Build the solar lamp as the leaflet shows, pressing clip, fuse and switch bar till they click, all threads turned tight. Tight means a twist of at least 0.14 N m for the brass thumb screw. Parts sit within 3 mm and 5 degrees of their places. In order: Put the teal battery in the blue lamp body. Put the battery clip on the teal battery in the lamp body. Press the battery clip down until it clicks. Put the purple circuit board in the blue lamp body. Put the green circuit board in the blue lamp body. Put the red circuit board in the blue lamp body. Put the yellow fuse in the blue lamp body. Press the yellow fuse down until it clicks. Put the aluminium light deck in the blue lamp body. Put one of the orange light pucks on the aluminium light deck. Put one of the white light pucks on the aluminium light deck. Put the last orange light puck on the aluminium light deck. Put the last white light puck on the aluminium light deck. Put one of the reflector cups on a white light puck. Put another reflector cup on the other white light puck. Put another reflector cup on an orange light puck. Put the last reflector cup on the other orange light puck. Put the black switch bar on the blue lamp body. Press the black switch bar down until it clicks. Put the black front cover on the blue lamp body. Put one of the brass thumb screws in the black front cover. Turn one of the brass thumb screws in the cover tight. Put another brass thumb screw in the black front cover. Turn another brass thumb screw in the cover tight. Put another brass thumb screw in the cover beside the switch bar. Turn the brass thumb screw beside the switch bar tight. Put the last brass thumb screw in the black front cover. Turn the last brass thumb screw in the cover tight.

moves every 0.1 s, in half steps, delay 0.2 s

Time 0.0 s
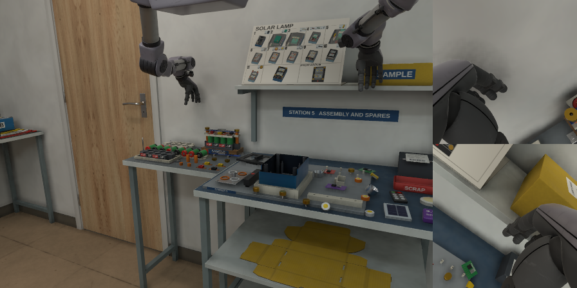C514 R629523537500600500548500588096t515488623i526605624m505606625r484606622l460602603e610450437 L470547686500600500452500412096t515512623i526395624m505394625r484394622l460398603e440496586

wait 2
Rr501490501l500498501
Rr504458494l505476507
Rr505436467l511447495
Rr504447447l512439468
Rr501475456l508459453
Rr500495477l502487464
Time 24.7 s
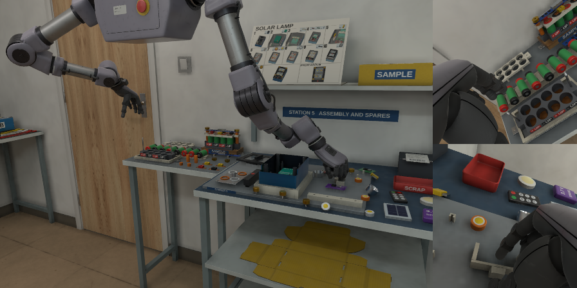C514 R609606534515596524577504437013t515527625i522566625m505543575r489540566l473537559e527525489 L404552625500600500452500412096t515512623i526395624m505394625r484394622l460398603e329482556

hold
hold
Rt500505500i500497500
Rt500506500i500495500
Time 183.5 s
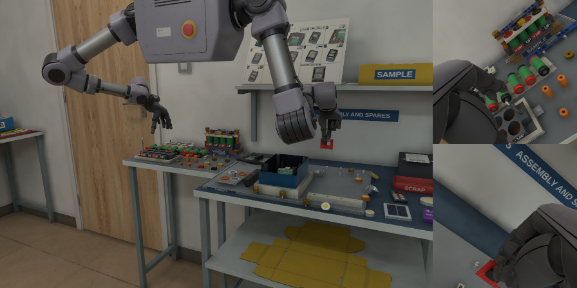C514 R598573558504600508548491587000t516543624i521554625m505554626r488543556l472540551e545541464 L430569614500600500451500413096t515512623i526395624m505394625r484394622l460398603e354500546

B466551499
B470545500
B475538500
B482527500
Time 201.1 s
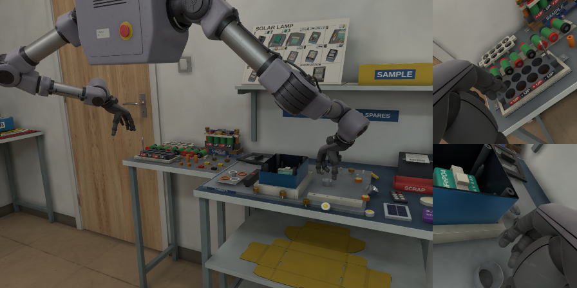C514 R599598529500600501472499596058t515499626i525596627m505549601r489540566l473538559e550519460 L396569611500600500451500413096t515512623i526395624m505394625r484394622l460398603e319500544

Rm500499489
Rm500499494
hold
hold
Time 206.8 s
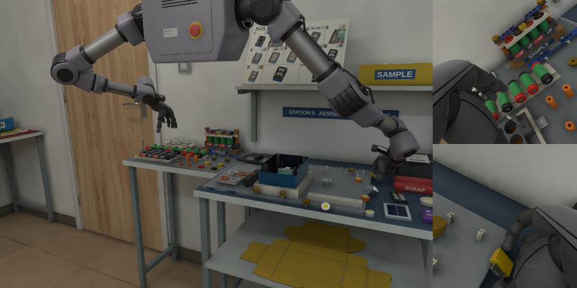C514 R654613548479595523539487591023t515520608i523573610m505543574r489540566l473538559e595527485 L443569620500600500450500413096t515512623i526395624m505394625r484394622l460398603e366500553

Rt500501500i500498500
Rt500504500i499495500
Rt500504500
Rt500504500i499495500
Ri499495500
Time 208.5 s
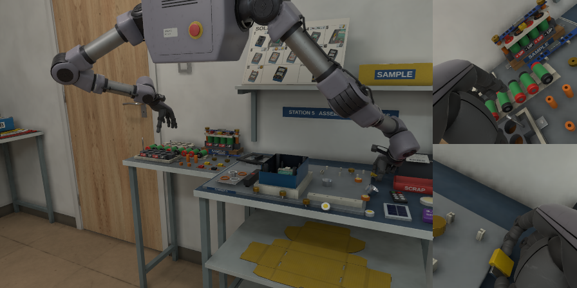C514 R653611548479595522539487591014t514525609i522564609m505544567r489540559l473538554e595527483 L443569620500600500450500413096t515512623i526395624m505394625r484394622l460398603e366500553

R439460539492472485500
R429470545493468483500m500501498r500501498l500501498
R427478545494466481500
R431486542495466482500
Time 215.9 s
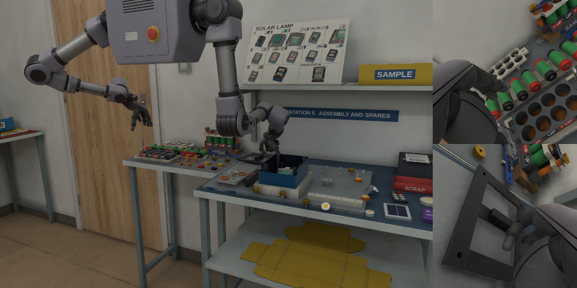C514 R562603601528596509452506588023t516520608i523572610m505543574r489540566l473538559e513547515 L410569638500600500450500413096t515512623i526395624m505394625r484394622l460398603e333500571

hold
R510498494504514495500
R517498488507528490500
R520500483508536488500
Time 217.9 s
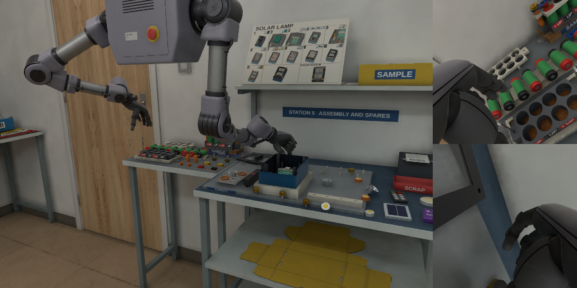C514 R582601588557576470553494585023t516520608i523572610m505543574r489540566l473538559e499547517 L410569638500600500450500413096t515512623i526395624m505394625r484394622l460398603e333500571

R526498488494536486500
R525498490491536487500
R526498488493536488500
R525498490492536489500
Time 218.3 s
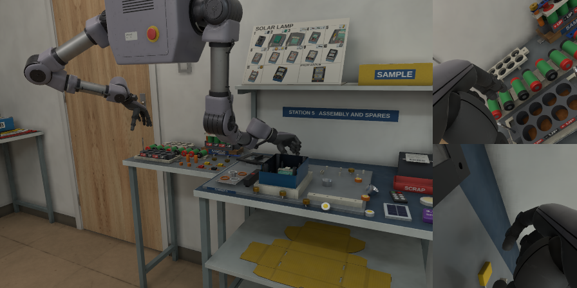C514 R587601585554569452572491569023t516520608i523572610m505543574r489540566l473538559e504547525 L410569638500600500450500413096t515512623i526395624m505394625r484394622l460398603e333500571

R528500489490536488500
R528500489490536488500
R525498490492534489500
R517498493495522493500
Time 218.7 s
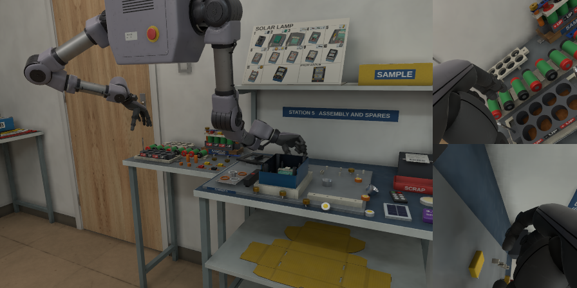C514 R592600582545562436586487549023t516520608i523572610m505543574r489540566l473538559e512545536 L410569638500600500450500413096t515512623i526395624m505394625r484394622l460398603e333500571

hold
hold
R498502499499500502500
hold
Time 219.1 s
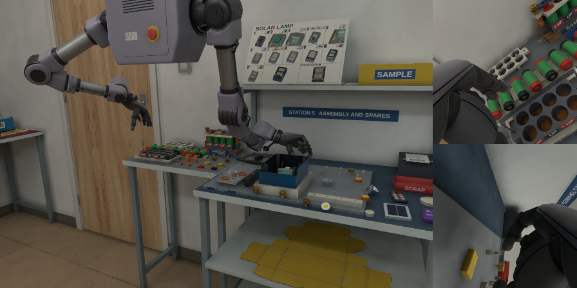C514 R595600581541559430590485540023t516520608i523572610m505543574r489540566l473538559e515543540 L410569638500600500450500413096t515512623i526395624m505394625r484394622l460398603e333500571

R499502502
R498516499
R498532499
R498534499
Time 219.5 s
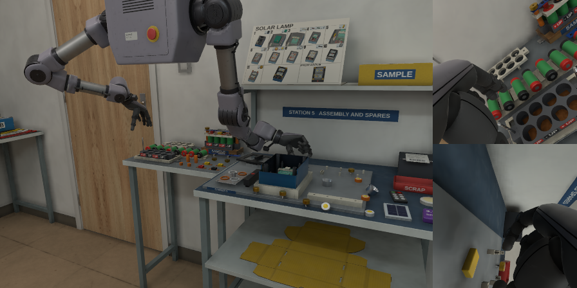C514 R594601581540559430591486540023t516520608i523572610m505543574r489540566l473538559e516543541 L410569638500600500450500413096t515512623i526395624m505394625r484394622l460398603e333500571

R500528500
R500524500
R500520500
hold
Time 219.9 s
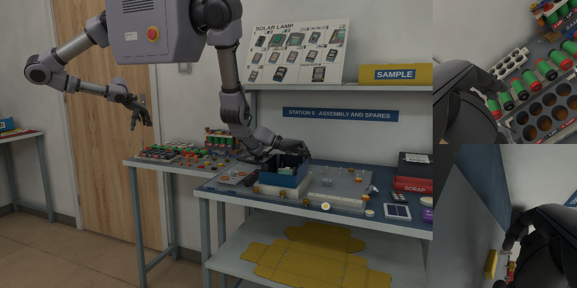C514 R594607581540559430591486540023t516520608i523572610m505543574r489540566l473538559e518542544 L410569638500600500450500413096t515512623i526395624m505394625r484394622l460398603e333500571

R500504500
R500502500
Rt500503500i500496500
Rt500504500i500495500
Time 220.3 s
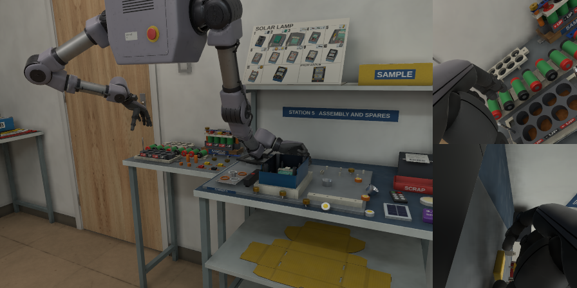C514 R594609581540559430591486540023t516520608i523572610m505543574r489540566l473538559e519541544 L410569638500600500450500413096t515512623i526395624m505394625r484394622l460398603e333500571

Rt500504500i500495500
Rt500503500i500495500
Ri500495500
Rt500502500i500494500
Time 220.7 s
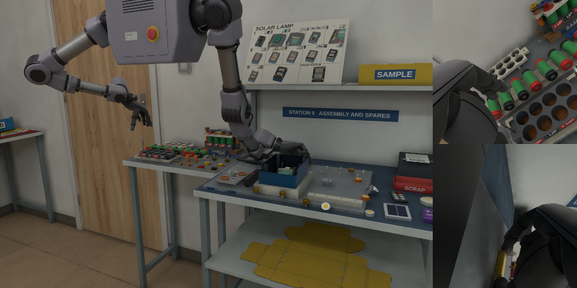C514 R594609581540559430591486540016t516524608i523567610m505543574r489540566l473538559e519541545 L410569638500600500450500413096t515512623i526395624m505394625r484394622l460398603e333500571

Rt500499499i500498498
Rt500502498i500497497m500500497r500500498l500500498
Rt501504498i500497497r500500497
Rt501506499i500496499m500500497l500500497
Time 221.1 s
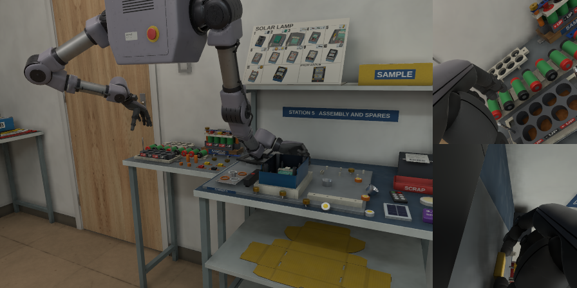C514 R594609581540559430591486540015t515524608i522564609m505543574r489540565l473538559e519541545 L410569638500600500450500413096t515512623i526395624m505394625r484394622l460398603e333500571

Ri500495499m500500497r500500497
Rt500504499m500500497r500500497l500500498
Rm500500497l500500498
R501490498503500504500m500500497r500500497l500500498
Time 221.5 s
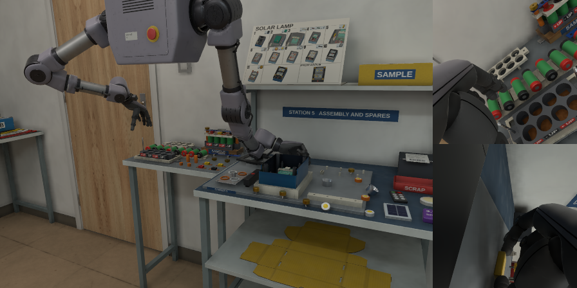C514 R594609581540559430591486540014t516525608i522564610m505544570r489540561l473538556e519541545 L410569638500600500450500413096t515512623i526395624m505394625r484394622l460398603e333500571

R504472493510496507500
R507464486519492511500i500494498m500500497r500501497l500501498
R508472479527488518500
R511482478531488519500m500500497r500501498l500501498
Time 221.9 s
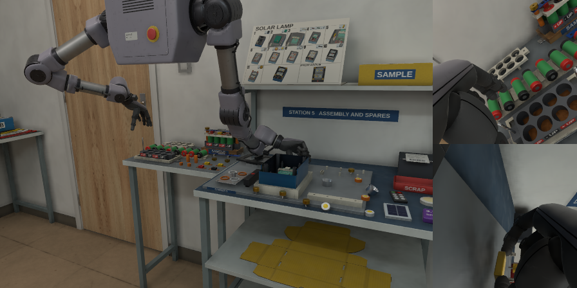C514 R595605580539565435590488542013t515526608i522564610m505544566r488540558l473538554e515544537 L410569638500600500450500413096t515512623i526395624m505394625r484394622l460398603e333500571

R512488479531488519500
R512490479530486521500
R512492479532486522500m500501499r500502499l500501499
R513494478531488524500
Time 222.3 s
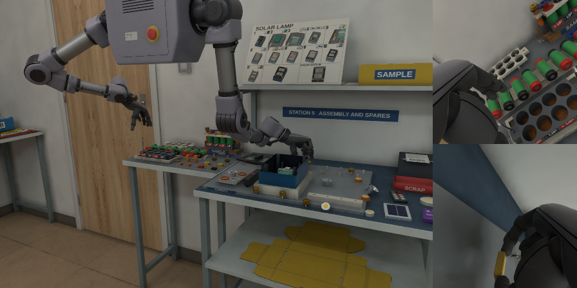C514 R597603576533583455587492548013t515526608i522564610m505544564r488541556l473539552e513547522 L410569638500600500450500413096t515512623i526395624m505394625r484394622l460398603e333499571

R514496480528488525500
R514496480528486525500
R512496479527486527500
R513496478529486527500
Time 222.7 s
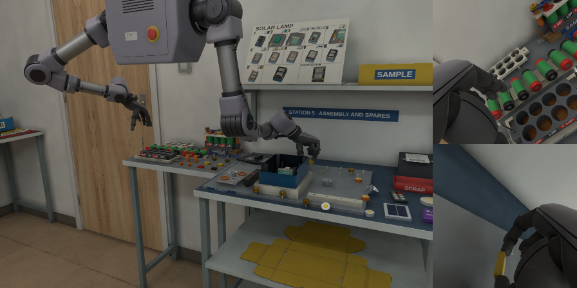C514 R599602573521595476584496554014t515526608i522564610m505545563r488543556l472540551e519546508 L410569638500600500450500413096t515512623i526395624m505394625r484394622l460398603e333499571

R515498478528488529500
R514498480526488528500
R512498479526488528500
R512498479526486528500
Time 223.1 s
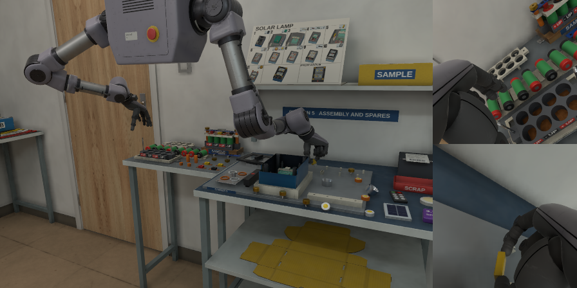C514 R601602569503600496579501562014t515526608i522564610m505545563r488543556l472540551e530542494 L410569638500600500450500413096t515512623i526395624m505394625r484394622l460398603e333499571

R515500478525486530500
R514500480524486532500
R514500480524488534500
R514502480522488533500
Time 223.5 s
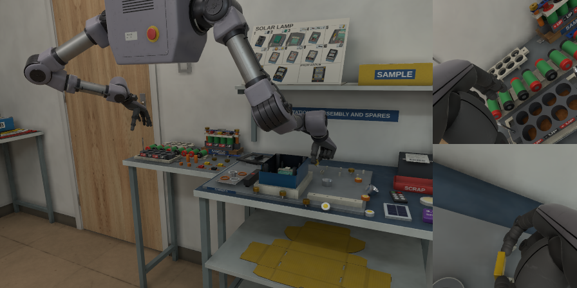C514 R603602566481597512571505570014t515526608i522564610m505545563r488543556l472540551e543533483 L410569638500600500450500413096t515512623i526395624m505394625r484394622l460398603e333499571

R517504479522488533500
R516506481520488532500
R515512483518488531500
R509510491515490523500
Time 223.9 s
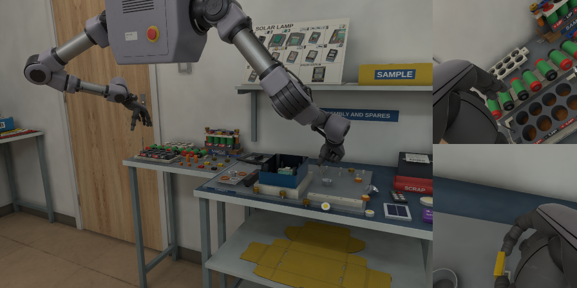C514 R605602562459588523563509577014t515526608i522564610m505545563r488543556l472540551e556524481 L410569638500600500450500413096t515512623i526395624m505394625r484394622l460398603e333500571

hold
hold
R498502499499500502500
hold
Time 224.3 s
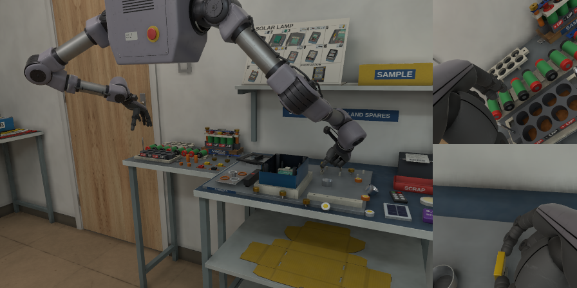C514 R606603561449582527559510580014t515526608i522564610m505545563r488543556l472540551e559523486 L410569638500600500450500413096t515512623i526395624m505394625r484394622l460398603e333500571

hold
R500502500500502500500
R502504501500504500500
R503506499
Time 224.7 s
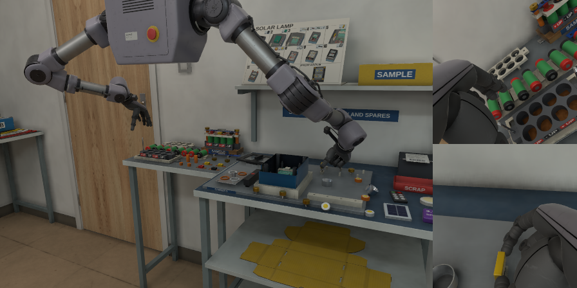C514 R606603561449581527559511580014t515526608i522564610m505545563r488543556l472540551e559524486 L410569638500600500450500413096t515512623i526395624m505394625r484394622l460398603e333500571

hold
R500504500
R498506499
R498510499
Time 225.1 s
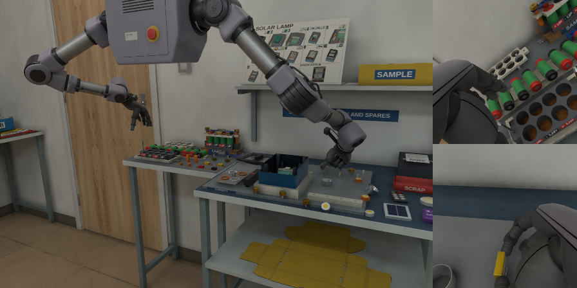C514 R607604561449581528560511579014t515526608i522564610m505545563r488543556l472540551e559524487 L410569638500600500450500413096t515512623i526395624m505394625r484394622l460398603e333500571

R500510500
R500510500
R500510500
R500508500
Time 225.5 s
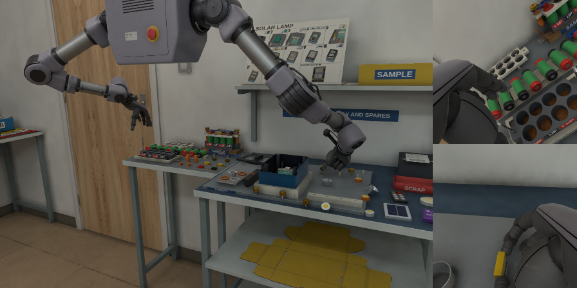C514 R606606561449581528560511579014t515526608i522564610m505545563r488543556l472540551e559525488 L410569638500600500450500413096t515512623i526395624m505394625r484394622l460398603e333500571

hold
hold
R500502500
hold
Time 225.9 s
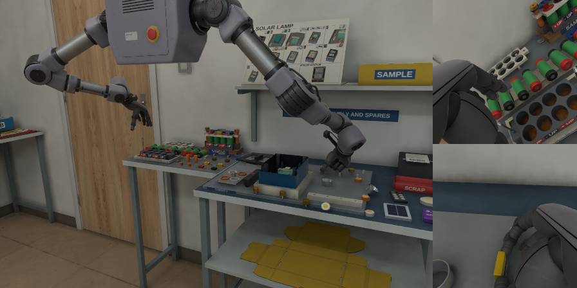C514 R606607561449581528560511579014t515526608i522564610m505545563r488543556l472540551e559525489 L410569638500600500450500413096t515512623i526395624m505394625r484394622l460398603e333500571

hold
Rt501502500i500497499
R500500500t499500500i500499500
Rt500499500i500501500
hold
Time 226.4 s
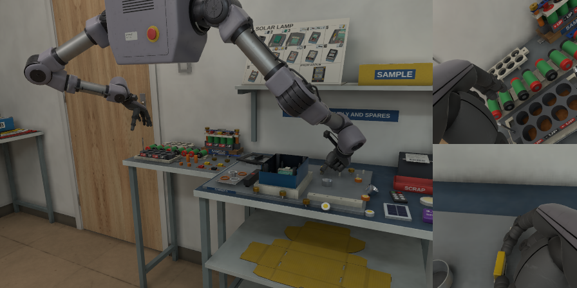C514 R607607561449581528560511579014t515525608i522565610m505545563r488543556l472540551e559525489 L410569638500600500450500413096t515512623i526395624m505394625r484394622l460398603e333500571

Rt500499500i500501500
Rt500498500i500501500
Rt500494501i501506500m500500501
Rt500494500i500507500m500499505r500498504l500499504
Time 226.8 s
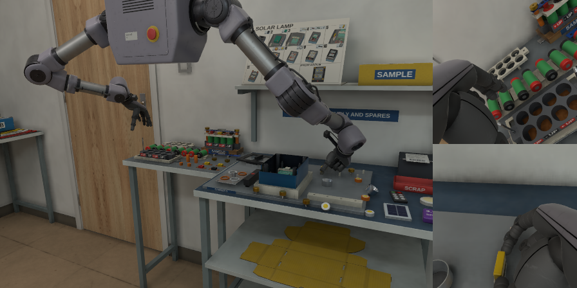C514 R607607561449581528560511579017t515524608i523566610m505545563r488543556l472540551e559525489 L410569638500600500450500413096t515512623i526395624m505394625r484394622l460398603e333500571

Rt500497500i500505500m500500506r500499505l501498505
R500496500t500501499m500500506r500499505l501498506
R500484500t500503500m500500506r500499506l500499505
R500468500m500499505
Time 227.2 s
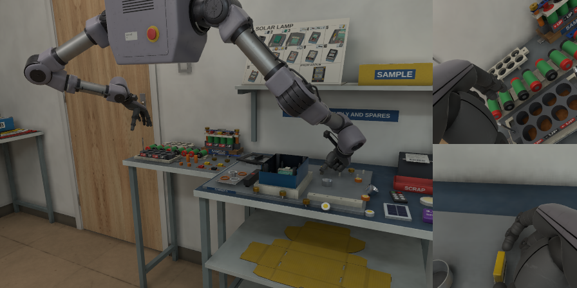C514 R606607561449581528560511579024t515519608i523572610m505544569r488542560l473538556e559525489 L410569638500600500450500413096t515512623i526395624m505394625r484394622l460398603e333500571

R503458499i500499499r500499504l500500502
R500458500m500500502r500499502
R500472500
hold
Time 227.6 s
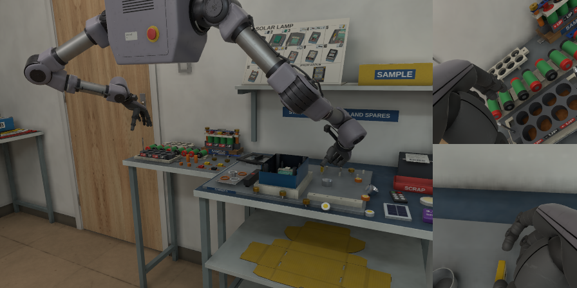C514 R607600561449582528560511579021t515521609i523572609m505543574r489541565l473537559e560521483 L410569638500600500450500413096t515512623i526395624m505394625r484394622l460398603e333500571

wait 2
Ri500500501
Rt500498504i500504506
Rt500489512i501514514
Rt500476515i502526515
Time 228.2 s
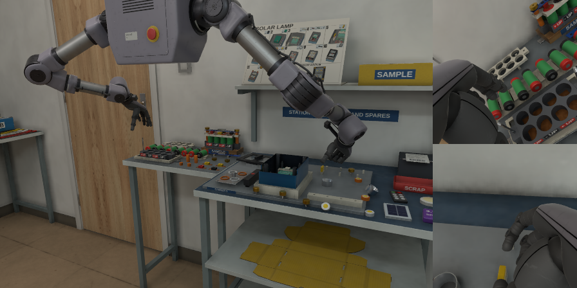C514 R607598561449581528560511579022t515521609i523572611m505544574r489540566l473537559e561521482 L410569638500600500450500413096t515512623i526395624m505394625r484394622l460398603e333500571

Rt500472510i502525509
Rt501477503i502519501
Ri501508499
Rt500494499
